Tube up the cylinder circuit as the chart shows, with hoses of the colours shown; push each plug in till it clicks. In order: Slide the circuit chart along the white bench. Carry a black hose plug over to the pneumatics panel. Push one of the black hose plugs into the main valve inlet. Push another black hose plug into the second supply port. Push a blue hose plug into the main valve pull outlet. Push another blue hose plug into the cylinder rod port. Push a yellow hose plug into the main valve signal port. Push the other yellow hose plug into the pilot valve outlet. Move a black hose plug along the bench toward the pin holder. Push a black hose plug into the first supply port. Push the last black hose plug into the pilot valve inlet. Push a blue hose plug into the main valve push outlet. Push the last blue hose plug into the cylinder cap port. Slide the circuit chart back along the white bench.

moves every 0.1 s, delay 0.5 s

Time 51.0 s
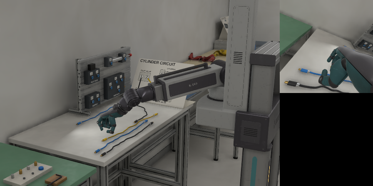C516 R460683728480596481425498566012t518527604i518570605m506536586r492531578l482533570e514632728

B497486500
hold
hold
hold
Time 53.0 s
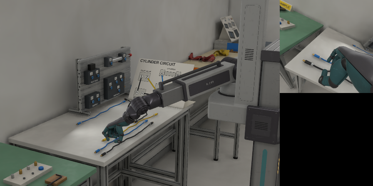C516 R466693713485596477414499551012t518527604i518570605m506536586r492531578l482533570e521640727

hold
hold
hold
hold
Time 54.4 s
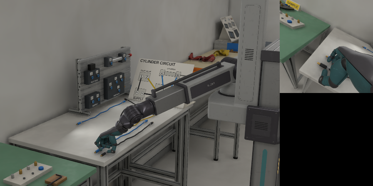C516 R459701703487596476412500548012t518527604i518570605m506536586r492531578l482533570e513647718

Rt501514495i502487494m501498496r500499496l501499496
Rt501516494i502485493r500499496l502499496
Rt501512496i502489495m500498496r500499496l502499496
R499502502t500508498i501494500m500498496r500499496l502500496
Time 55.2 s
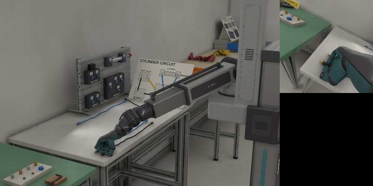C516 R458704702487596476412500548000t519536601i519559599m507534583r492530575l483532566e511650717

Ri501490496m500499496r500499496l500500498
Rm500499496r500499496l500501498
hold
R500502502499500500500t501515490i502489494m500500497r500500497
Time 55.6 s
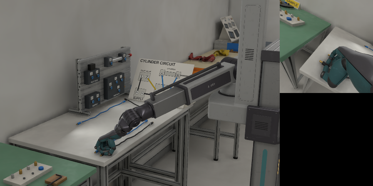C516 R458704702487596476412500548000t519538602i520558601m507533578r492529571l484530561e511650717

R500500502497500501500t502520486i504484490m500501498
R499496501495501503500t502521485i503484489m500501498r500501498
R499490501493503504500t502522484i503482488
R500484502490504506500t502521485i503484489m500500499r500501498
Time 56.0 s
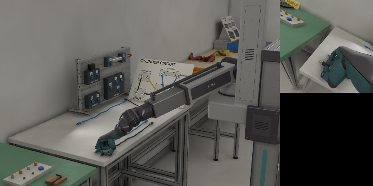C516 R458704702487596476412500548000t519538603i519557601m507532573r492528567l483531558e511650717

R501473506489505507500t501516488i502487492m500500499r500500497l500500499
R502462511490507506500t501512491i501491495m500499498l500500498
R502454515491509505500t501511492i501492495m500500499l501500499
R502450517493510505500t502513490i502490494l501500501
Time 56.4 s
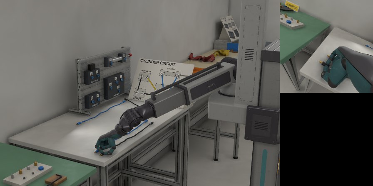C516 R458703702484594471413500549000t518539604i519557602m507532570r492528565l483531557e512650718

R502448518494510505500t502515489i503488493
R503449518494510505500t502517487i502486491m500500501
R503449519495510505500t502519485i500484489r499501500
R503450521496510504500t503521483i504483487
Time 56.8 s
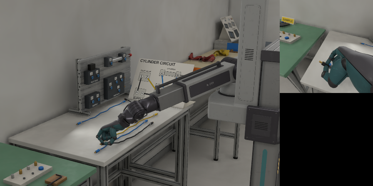C516 R458689705472587460418500557000t518539604i519558603m507532569r492528563l483531555e517643723

R504450523497510504500t504522482i505482486
R505450524498510503500i504482486
R505452525499510502500
R505452526499511502500
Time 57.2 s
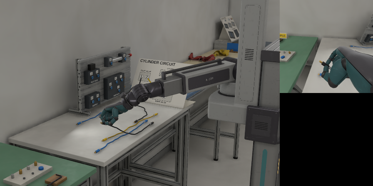C516 R459666712459581457427500569000t518539604i519558603m507532569r493528563l483531556e523627728

R505453527499511501500
R506453528500510501500
R506453529500510500500
R506453529500510500500
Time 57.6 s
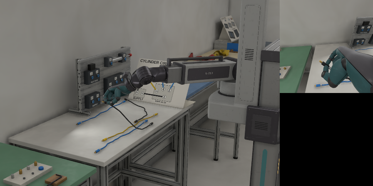C516 R461644722449577461439500579000t518539604i519557603m507532570r492529564l483531556e527611733

R506454528501510500500
R506454529501510500500
R506453529500510500500
R505454530500511500500
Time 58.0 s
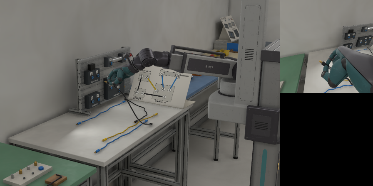C516 R464623734442575468452500588000t518539604i519557603m507532570r492529564l483531556e530594737

R503456532501511500500
R500458534501511500500
R496462539501512499500
R491468543500512499500t503522480i504482487r500500499
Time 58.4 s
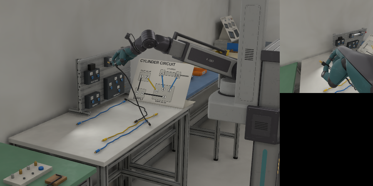C516 R467602746438575477465500594000t518539604i519557603m507532570r492529564l483531556e531578742

R485475547500513499500
R481482549501513499500
R477491549501512499500
R474497550500511499500
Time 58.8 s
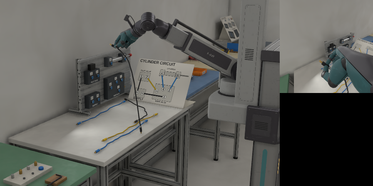C516 R468583761435575488481500598000t518539604i519557603m507532570r492529564l483531556e530561747

R472502549500511499500
R472505548501510499500
R473508549501510499500
R476512549500510498500
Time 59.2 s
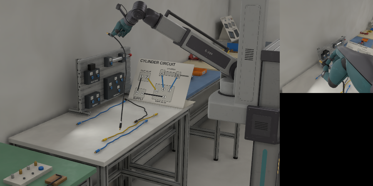C516 R462573781436576500500500600000t518539604i519557603m507532570r492529564l483531556e519550757

R481516550500510498500
R487520550501509498500
R494525548501508497500
R501530546500508496500
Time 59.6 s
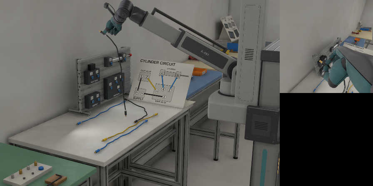C516 R450574802438578510515500599000t518539604i519558603m507532570r492529564l483531556e504549770

R508534543500507496500
R513536540500505496500
R518537537501504496500
R521537534501504496500
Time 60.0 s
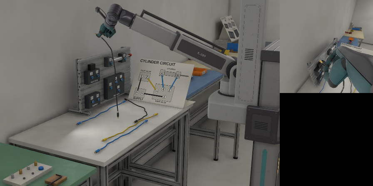C516 R443582824442579518529499596000t518539604i519558603m507532570r492529564l483531556e490553785

R522537533500504496500
R522538533500504496500
R522538533500504496500
R521539533499504495500
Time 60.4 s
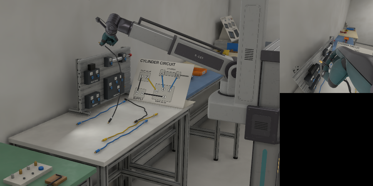C516 R447597842449583523538497593000t518539604i519558603m507532570r492529564l483531556e488565799

R521540532499503495500
R521540531500503495500
R520539530500503495500
R519540530499502494500
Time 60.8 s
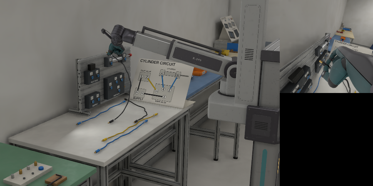C516 R457614856455585527543494590000t518539604i519558603m507532570r492529564l483531556e494579810

R519542530499502494500
R519543529499502494500
R518543528498501494500
R517543527498501493500
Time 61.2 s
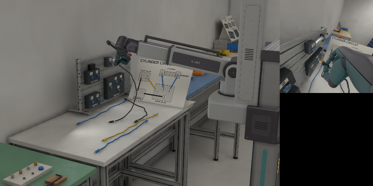C516 R467632870462588528546492588000t518539604i519558603m507532570r492529564l483531556e499593822

R516540525499501493500t504522479i504483488
R515538524499501494500
R514535522499501495500
R512532519499501495500
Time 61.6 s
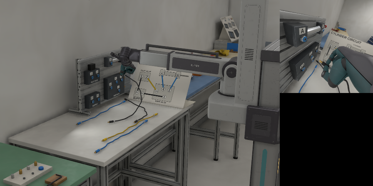C516 R476651883471592527548489587000t518539604i519558603m507532570r492529564l483531556e502608832

R511527517499501496500
R509523515499501496500
R508519512
R506515510500500497500t503521481i504484490
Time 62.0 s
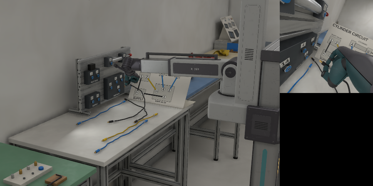C516 R483669894480594526548487587000t519539604i519558603m507532570r492529564l483531556e505623843

R503508505500500498500t502517485i502488493m500500499r500500498
Rt501513489i501492497l500500499
Rt501512489i501493497
Rl500500501
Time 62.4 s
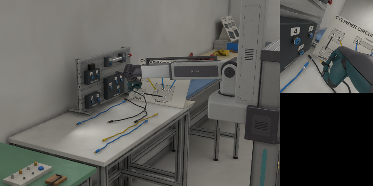C516 R488681901486596525548485587000t519539604i519558603m507532570r492529564l483531556e506633850

Rm500500501r499500500
R500500501
hold
hold
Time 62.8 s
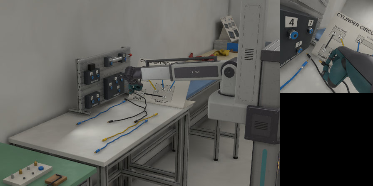C516 R489684902488596525548484586000t519539604i519558604m507532569r492529563l483531555e506637852

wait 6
R492501506498498498500
R483501511497496497500
R480501514498495496500
R481500514498495496500
R483500512498496496500
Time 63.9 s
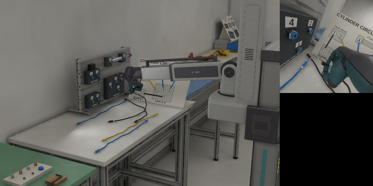C516 R489684902488596525548484586000t518539604i519558603m507532570r492529563l482531556e506637852

R485500510498496497500
R488500508499497498500
R491500506499498498500
R495500503
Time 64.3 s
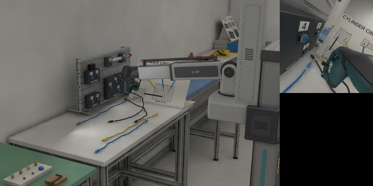C516 R483684906491597521543485589000t518539604i519558603m507532570r492529563l482531556e501636856

hold
hold
hold
hold
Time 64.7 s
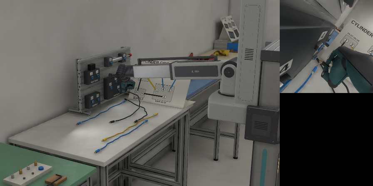C516 R477684910494598518537485592000t518539604i519558603m507532570r492529563l482531556e494636862

hold
R499500502
hold
R498499502
R498499502
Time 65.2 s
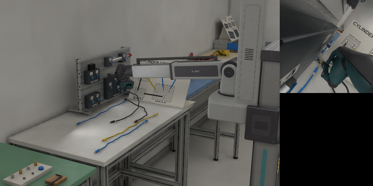C516 R476684911495598518536485592000t518539604i519558603m507532570r492529563l482531556e492636862

R498500502
R498500501
R498500501
hold
R498500502t502514489l501500501
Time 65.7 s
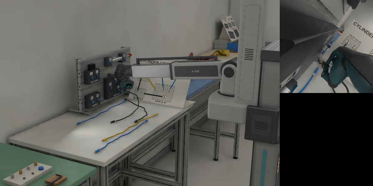C516 R475684911495598518536485592000t518539604i519558603m507532570r492529563l482531556e492636863

Rt502513490
Rt503515488i502491495
Rt503517486i502489494
Rt504519484i503487492
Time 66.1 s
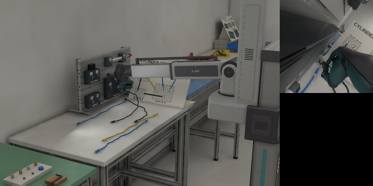C516 R474684912495598518536485592000t518539604i519558603m507532570r492529563l482531556e491636863

Rt504520482i502485490
Rt504522480i503483488
Rt504523479
hold
